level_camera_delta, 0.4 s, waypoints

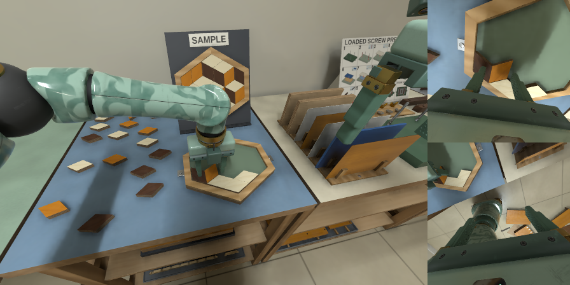R 239 141 174, 0 100 0, 100 0 7, 110. L -9 380 294, -2 100 0, 98 2 21, 55. Base. Camera 420, 0 68 73, 100 0 0

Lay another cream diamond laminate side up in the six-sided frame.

R500500500 L441480506500484500500 B500500500
